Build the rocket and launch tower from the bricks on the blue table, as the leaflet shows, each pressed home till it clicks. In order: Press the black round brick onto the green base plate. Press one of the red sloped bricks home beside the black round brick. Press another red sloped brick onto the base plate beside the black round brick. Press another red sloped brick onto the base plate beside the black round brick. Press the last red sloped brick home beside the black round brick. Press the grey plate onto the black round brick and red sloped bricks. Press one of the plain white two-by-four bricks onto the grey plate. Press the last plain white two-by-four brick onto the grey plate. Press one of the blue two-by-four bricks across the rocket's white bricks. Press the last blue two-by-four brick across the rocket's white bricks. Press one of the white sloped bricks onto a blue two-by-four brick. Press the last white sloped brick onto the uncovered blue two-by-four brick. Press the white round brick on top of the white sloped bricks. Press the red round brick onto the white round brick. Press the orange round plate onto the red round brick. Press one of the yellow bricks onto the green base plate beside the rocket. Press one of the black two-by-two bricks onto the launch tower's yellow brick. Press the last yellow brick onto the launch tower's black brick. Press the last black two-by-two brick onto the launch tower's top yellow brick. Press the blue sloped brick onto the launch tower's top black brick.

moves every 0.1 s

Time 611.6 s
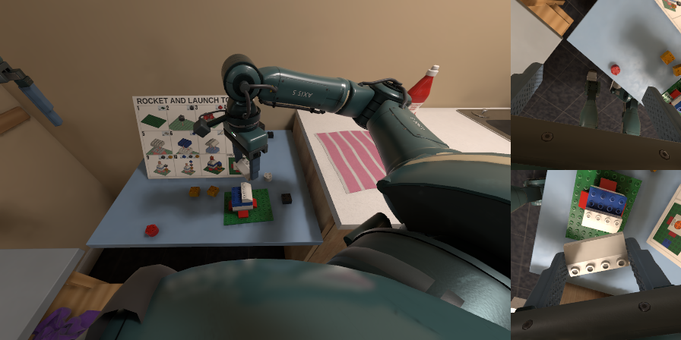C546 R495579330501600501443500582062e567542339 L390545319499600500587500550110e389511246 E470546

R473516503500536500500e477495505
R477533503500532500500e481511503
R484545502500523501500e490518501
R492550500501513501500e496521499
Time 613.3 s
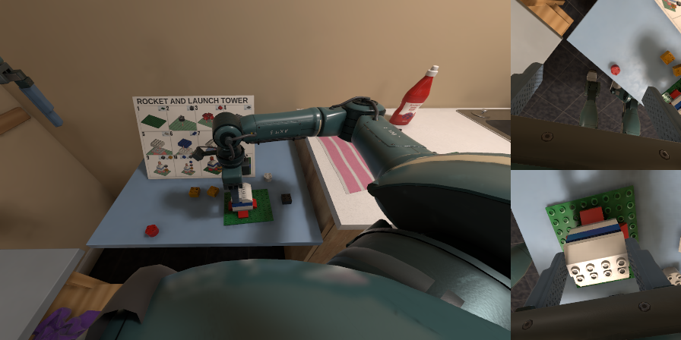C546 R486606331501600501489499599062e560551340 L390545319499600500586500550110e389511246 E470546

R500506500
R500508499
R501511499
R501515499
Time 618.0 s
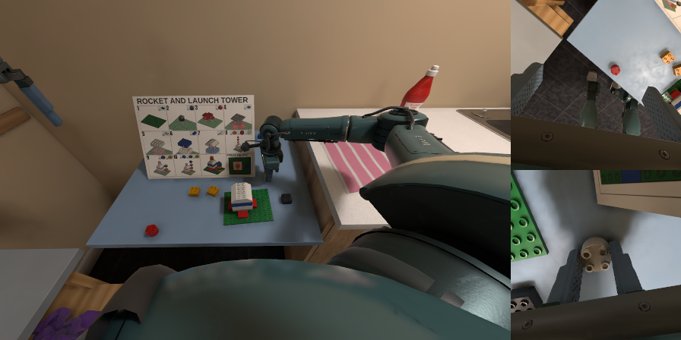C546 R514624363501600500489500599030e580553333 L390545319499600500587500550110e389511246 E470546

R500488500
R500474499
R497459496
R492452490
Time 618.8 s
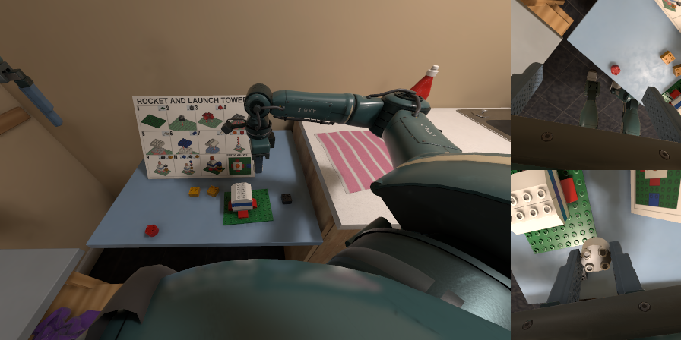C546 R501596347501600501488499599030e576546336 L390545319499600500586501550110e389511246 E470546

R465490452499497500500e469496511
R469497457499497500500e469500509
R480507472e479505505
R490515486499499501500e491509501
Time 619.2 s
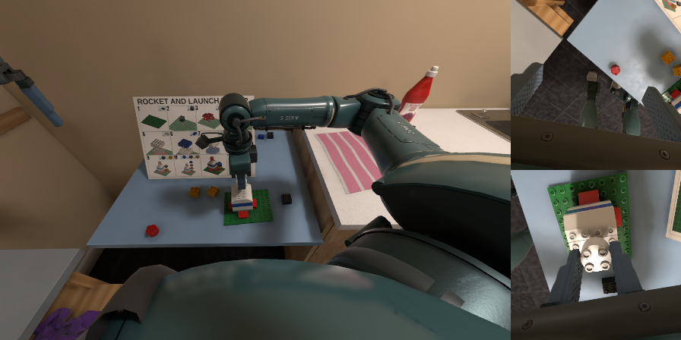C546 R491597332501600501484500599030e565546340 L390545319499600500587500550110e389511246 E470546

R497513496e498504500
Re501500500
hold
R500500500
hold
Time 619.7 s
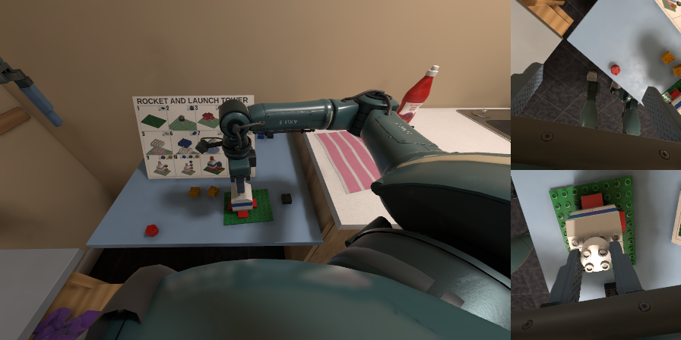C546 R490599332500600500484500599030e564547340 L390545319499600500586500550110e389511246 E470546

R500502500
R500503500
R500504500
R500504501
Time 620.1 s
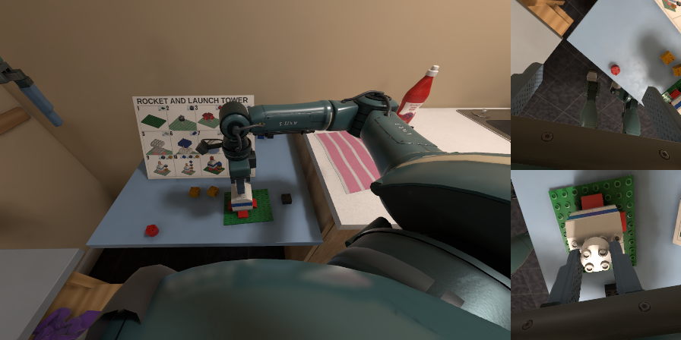C546 R490600332500600500484500599030e564547340 L390545319499600500586500550110e389511246 E470546

R500505501
R500506500
R501507499
R501509499
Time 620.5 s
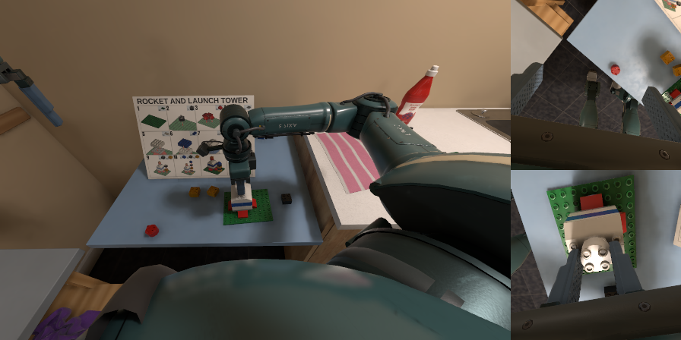C546 R490602332500600500484500599030e564548340 L390545319499600500587500550110e389511247 E470546

R501512499
R501511498
R501506499
R501501499
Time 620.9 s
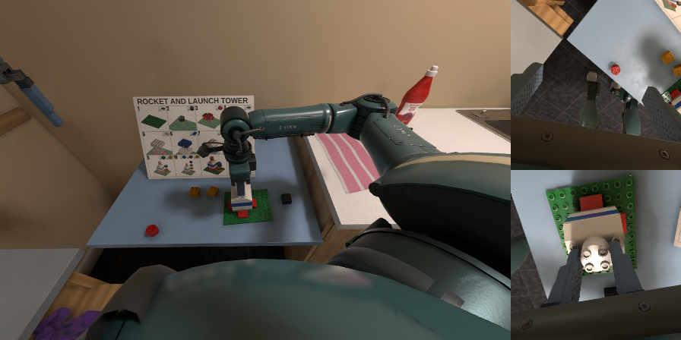C546 R490602332500600501484499599030e564549340 L390545319499600500587500550110e389511247 E470546

R501500499
hold
hold
R500500500
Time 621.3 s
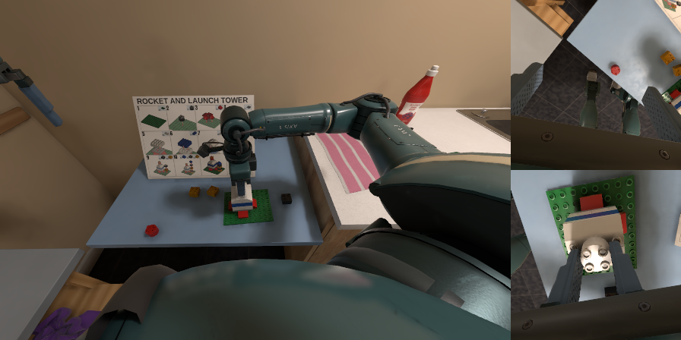C546 R490602332500600500484500599030e564549339 L390545319499600500586500550110e389511246 E470546

hold
hold
hold
R499500501
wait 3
R500500500500499500514
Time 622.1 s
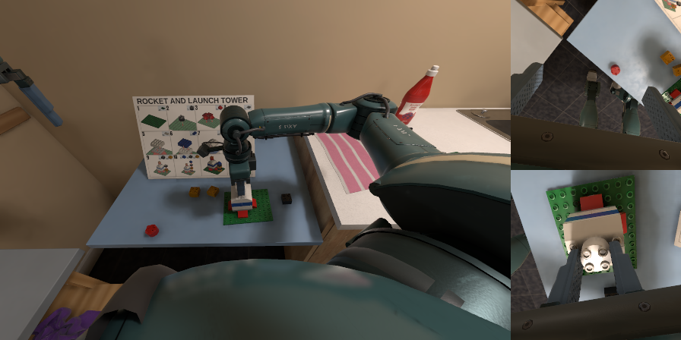C546 R490602332500600500484500599030e564549339 L390545319499600500587500550110e389511246 E470546

R500500500500499500512
hold
hold
R500494500
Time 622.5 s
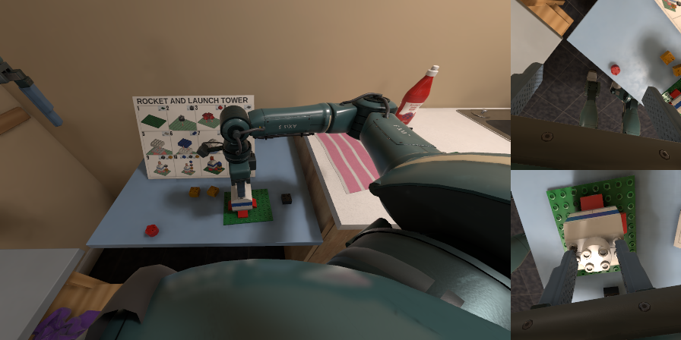C546 R490602332500600500483500599042e564548339 L390545319499600500587500550110e389511246 E470546

R500483500
R492477499
R477479497
R461491493500500499507
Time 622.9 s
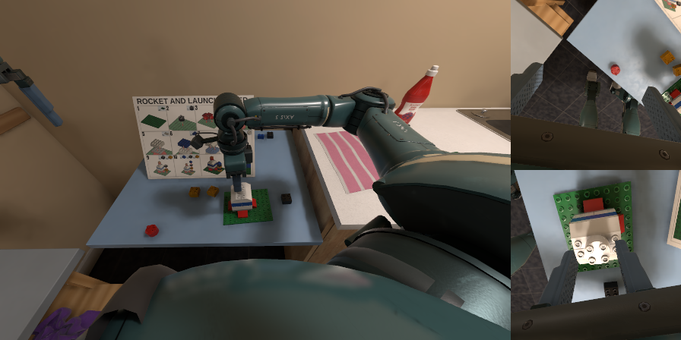C546 R486595331500600500483500599042e560546341 L390545319499600500586501550110e389511246 E470546

R449505490
R443517488500500500511
R442522486
R442523483
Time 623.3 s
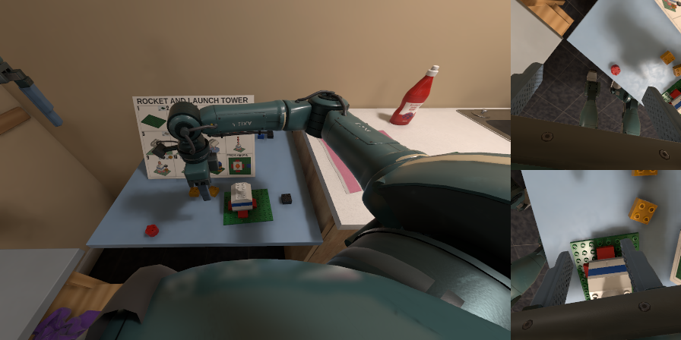C546 R464599327501600500483501599053e536548340 L390545319499600500586501550110e389511246 E470546

R443524481
R445524479
R445524478
R448523477
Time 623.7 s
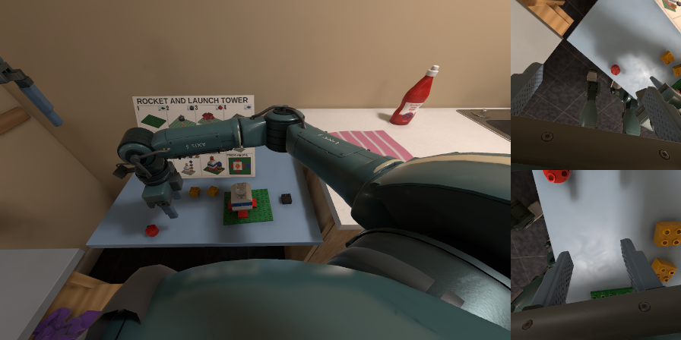C546 R440609318501600500483501599053e513553332 L390545319499600500586501550110e389511246 E470546

R453521477
R461517481
R472513485
R483508492
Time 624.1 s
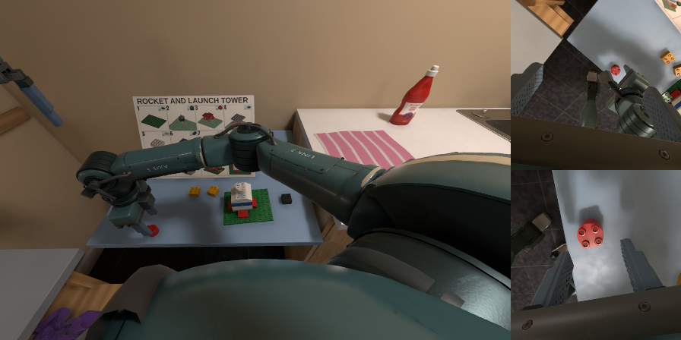C546 R424616310501600500483500599053e498556321 L390545319499600500586500550110e389511246 E470546

hold
R498501500500501500500
hold
hold
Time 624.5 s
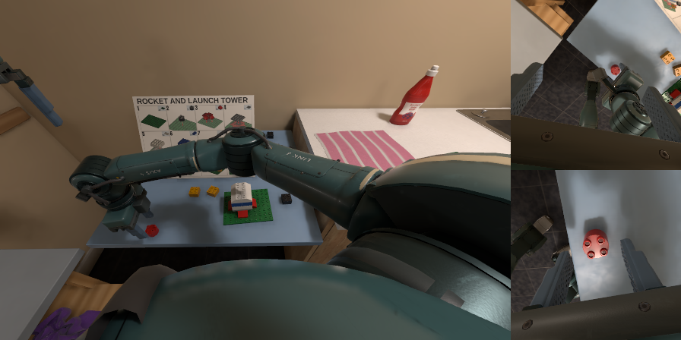C546 R422617309501600500484500599053e495556319 L390545319499600500587501550110e389511246 E470546

hold
R501511500
R502521500500500500491
R502521500
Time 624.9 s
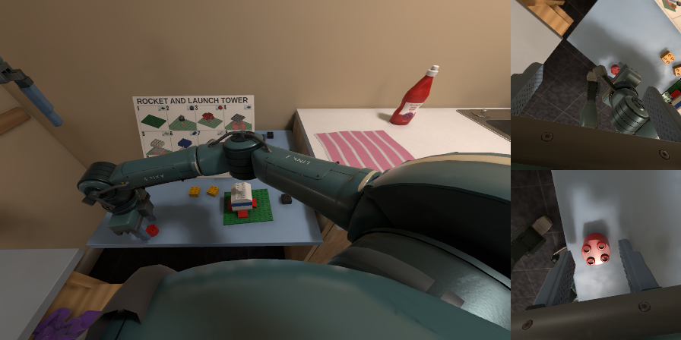C546 R423621309501600500484500599049e496558318 L390545319499600500587500550110e389511246 E470546

R500513500
hold
R500502500
hold
R500500500500500500476
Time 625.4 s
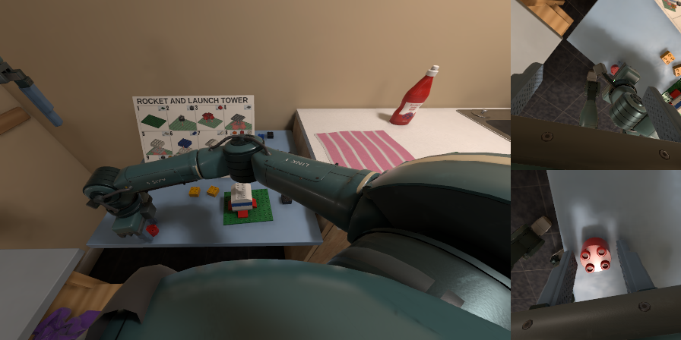C546 R423625309501600500484500599044e496560318 L390545319499600500586500550110e389511246 E470546

hold
hold
hold
hold
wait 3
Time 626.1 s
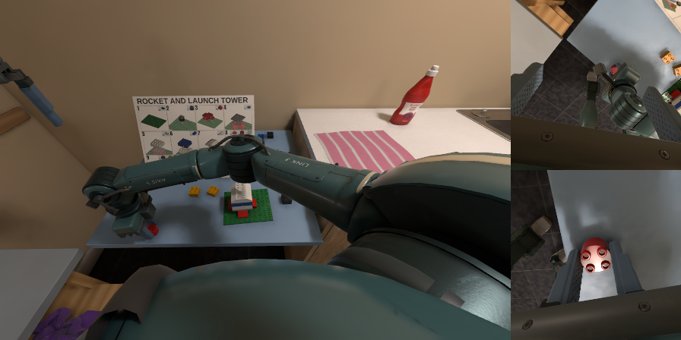C546 R423625309501600500484500599030e496560317 L390545319499600500586500550110e389511246 E470546

R501488500
R502474501
R508460503
R516453505
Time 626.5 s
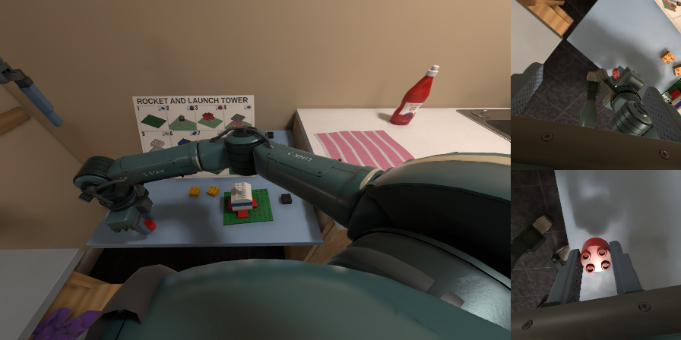C546 R424615309501600500484500599030e497555321 L390545319499600500587500550110e389511246 E470546

R530453511500501500500
R543459515500502499500
R555469519500503499500
R560479520
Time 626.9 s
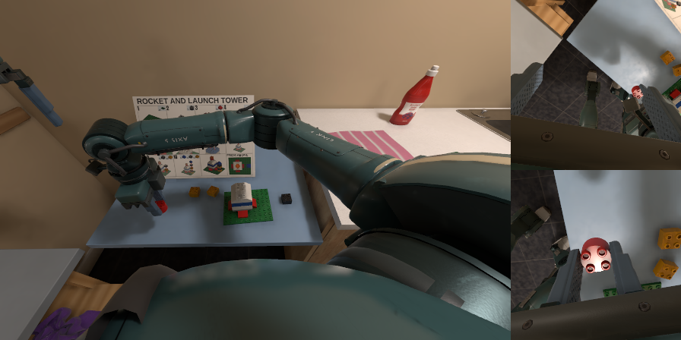C546 R440598315500600501486499599030e512548332 L390545319499600500587500550110e389511246 E470546

R563487522499502499500
R563491521499503499500
R564493521500503499500
R564494521500502499500
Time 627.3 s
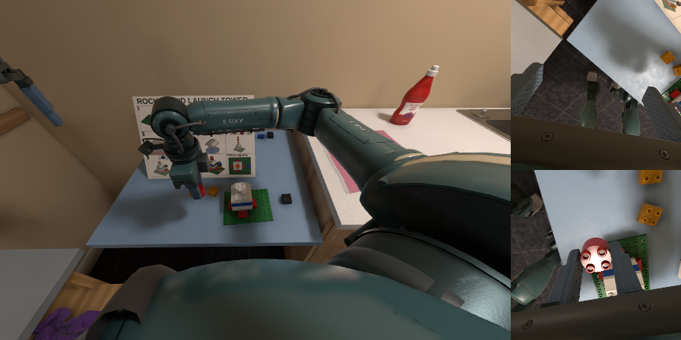C546 R466593324500600501490499599030e538546341 L390545319499600500587500550110e389511246 E470546

R560496520500502499500
R552499518499502499500
R538505513499502499500
R525508508
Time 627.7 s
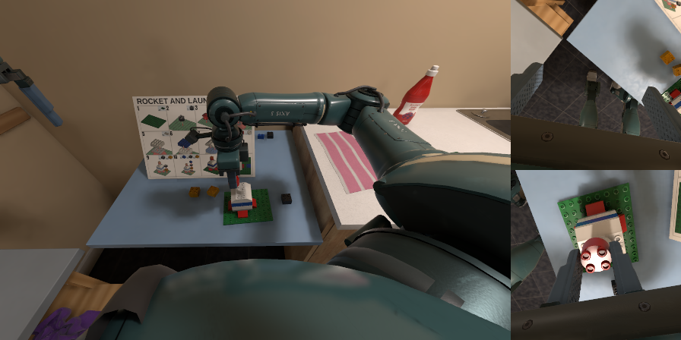C546 R487593331500600500493500600030e560546340 L390545319499600500587500550110e389511246 E470546

R512507504
hold
hold
hold
R500501501
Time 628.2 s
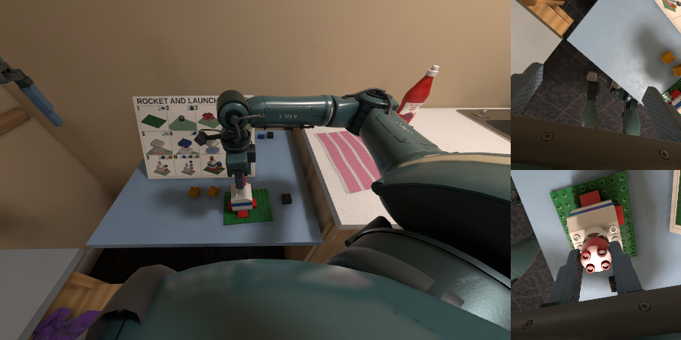C546 R490594332501600500493500600030e564546340 L390545319499600500586500550110e389511246 E470546

R499503501
R499505500500499500500
R499505500
R500505500
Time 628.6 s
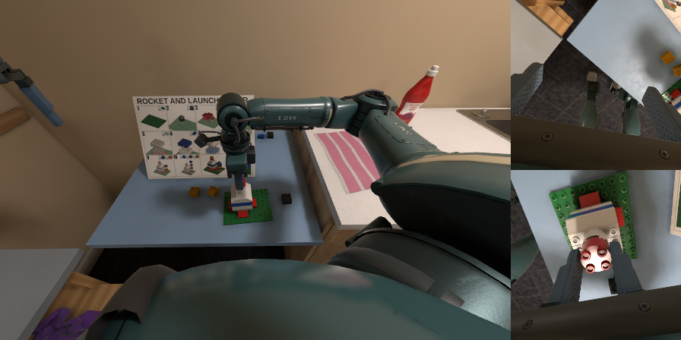C546 R490596332501600500492500600030e563547340 L390545319499600500586500550110e389511246 E470546

R500506500
R501507499
R501509499
R501512499
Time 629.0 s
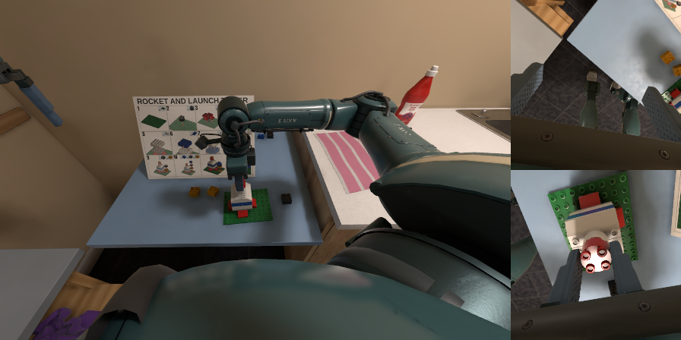C546 R490598332501600501492499600030e564548340 L390545319499600500587500550110e389511247 E470546

R501511499
R501507499
R500502499
R500501499
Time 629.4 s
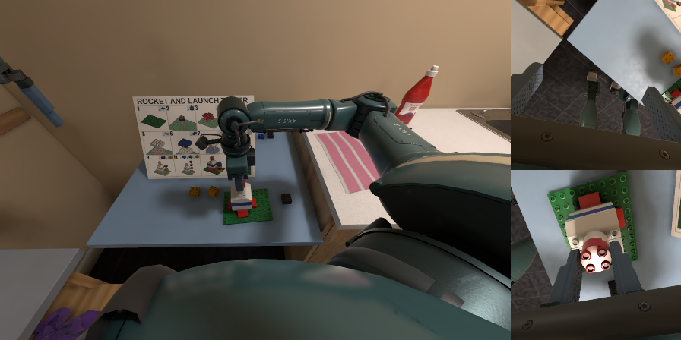C546 R490598332501600501492500600030e563548340 L390545319499600500587500550110e389511247 E470546

hold
hold
hold
R500501500500500500514
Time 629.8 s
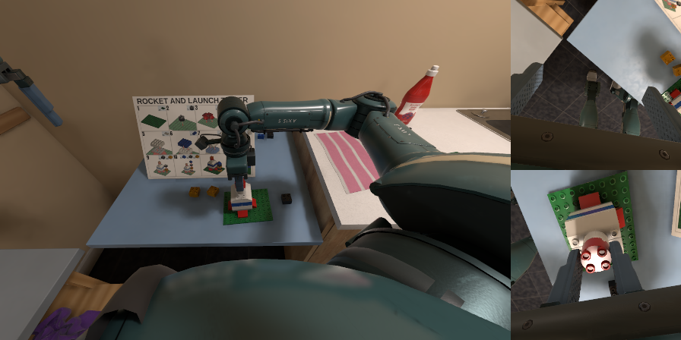C546 R490598332501600500492500600030e563548340 L390545319499600500586500550110e389511246 E470546

R500501500500500500512
R500500500
hold
R500497500
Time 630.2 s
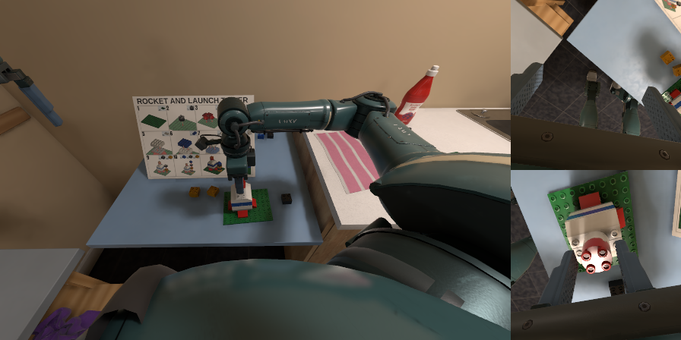C546 R490598332501600500492500600042e563548340 L390545319499600500586500550110e389511246 E470546

R500488501
R502476504
R507467515500501500500
R514468529500502500500
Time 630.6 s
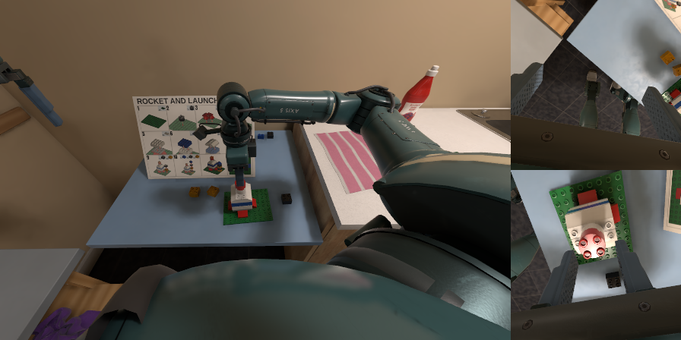C546 R491589334501600500493500600042e564544340 L390545319499600500587500550110e389511246 E470546

R521487542500505500500
R524510549500508500500
R522528545500509500500
R518535537500508500500
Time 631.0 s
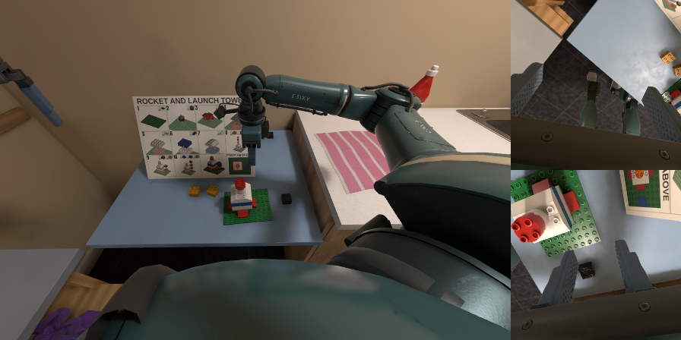C546 R500590352500600500502500600042e572544338 L390545319499600500587500550110e389511246 E470546

R512532524500506499500
R507524516501505500500
R503512508
hold
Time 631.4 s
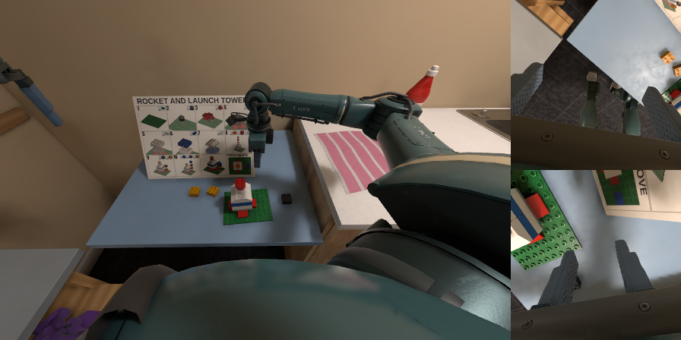C546 R504600360501600500509500600042e574548337 L390545319499600500586500550110e389511246 E470546

hold
hold
hold
B500499501
B500497509
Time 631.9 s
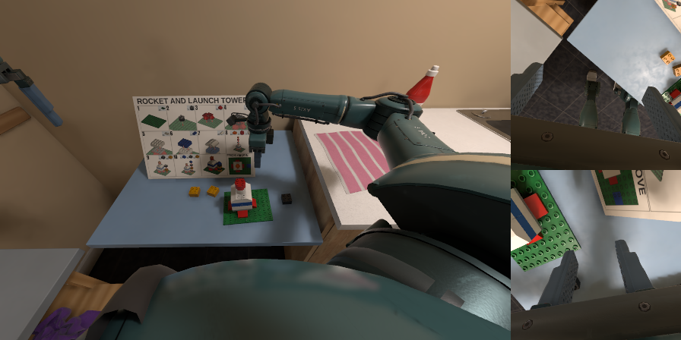C546 R504600360501600500509499600042e574548336 L390545319499600500586500550110e389511247 E470546

R500501500 B498492523
B497485540
B496479554
B495476565
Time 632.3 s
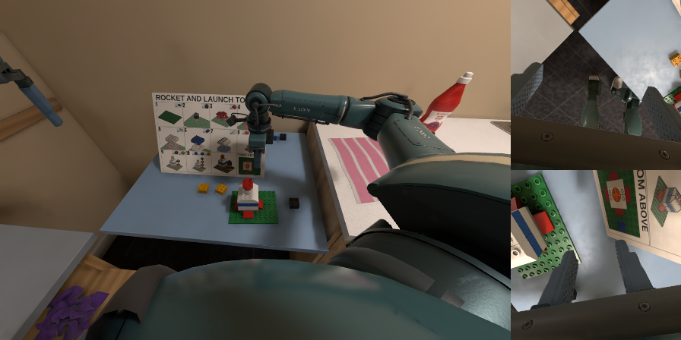C546 R504601360501600500509500600042e576548335 L390545319499600500586500550110e388511249 E470546

R500500500 B495474571
B495473573
B495474570
B496477563
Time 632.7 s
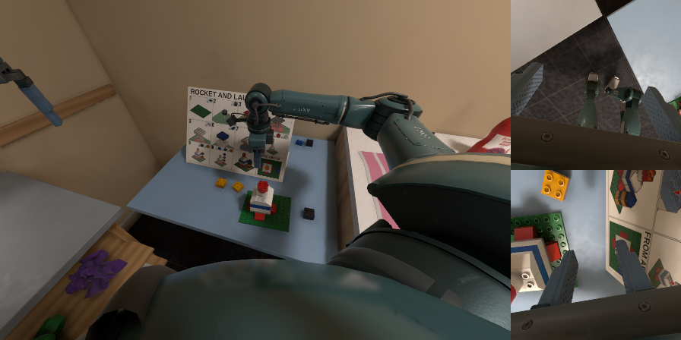C546 R504601360501600500509500600042e575548335 L390545319499600500586500550110e388511249 E470546

B497481551
B497487536
B498493519
hold
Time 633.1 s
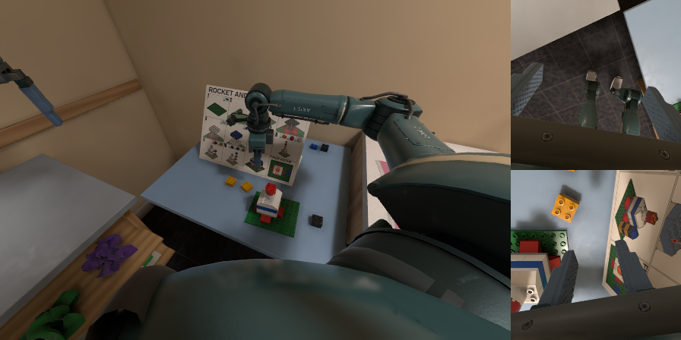C546 R504600360501600500509500600042e574548337 L390545319499600500587500550110e389511247 E470546

hold
hold
hold
R501499500
R503493503500501500500
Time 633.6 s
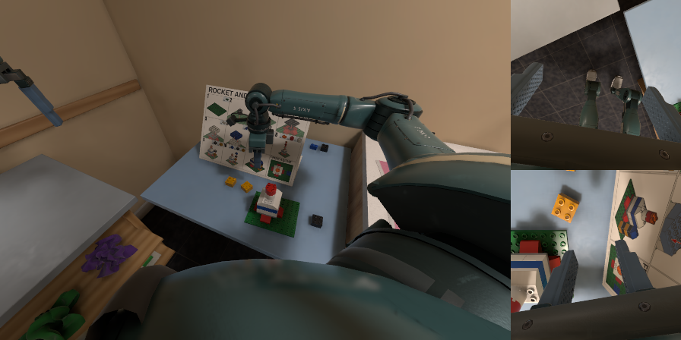C546 R504600360501600500509500600042e574548337 L390545319499600500586500550110e389511246 E470546

R506484507500502501504
R510475512501503502500
R513468515501504502500
R516464517501505502500
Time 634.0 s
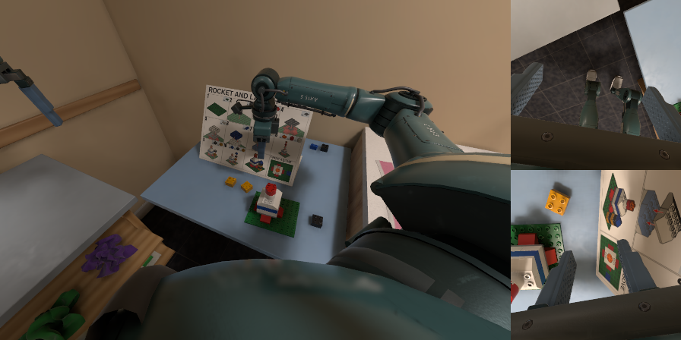C546 R508591364499600501513499599046e577544336 L390545319499600500587500550110e389511246 E470546

R517462519501506502504
R518461521501506502500
R518461521501505502500
R519462521500505502500
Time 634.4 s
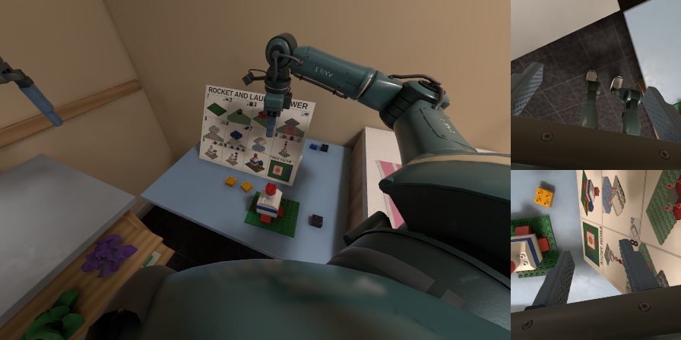C546 R515575372495600503521498598050e580539335 L390545319499600500587500550110e389511246 E470546

R521463522500506502506
R522464523501506502500
R522465524501505502500
R523467525501505502500
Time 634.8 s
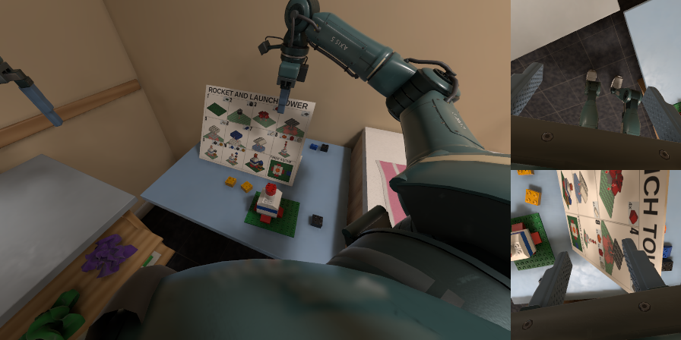C546 R524560382492600503529499596056e580534335 L390545319499600500587500550110e389511246 E470546

R524470527501505502500
R526474529501505502500
R528480530501504502505
R530490532501504501500
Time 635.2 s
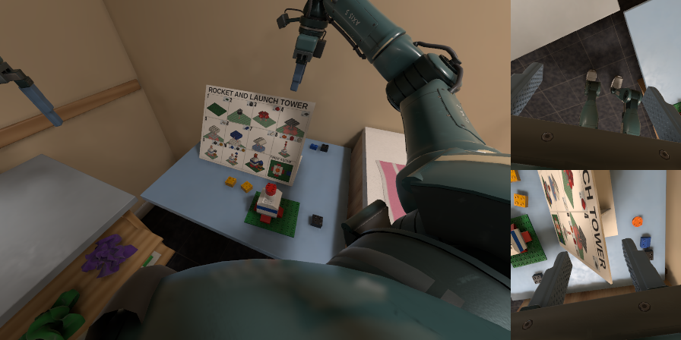C546 R535549393489599505535500594058e577529335 L390545319499600500586500550110e389511246 E470546

R531502533500503501500
R527519530500502501497
R523532525501502500500
R518540519501502500500
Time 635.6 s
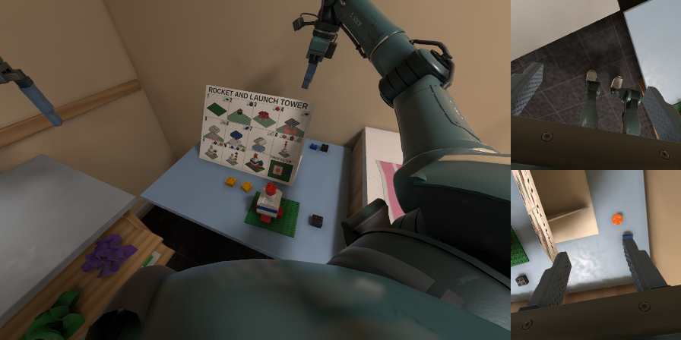C546 R545553404487599504538501592058e574529337 L390545319499600500586500550110e389511246 E470546

R515543514
R510546510
R508547508
R506547506
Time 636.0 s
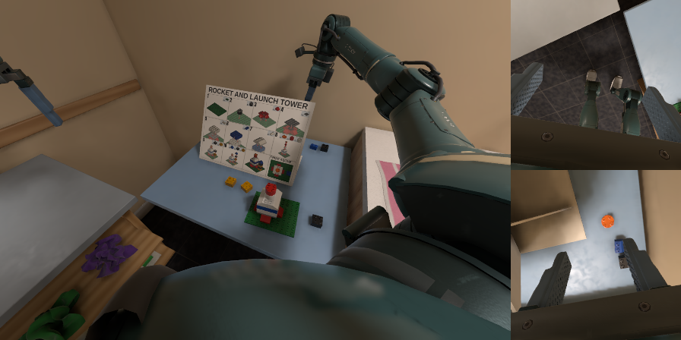C546 R551573410487599505540501592058e576536336 L390545319499600500586500550110e389511246 E470546

R505547505
R503547504500500501500
R503548503
R502548502
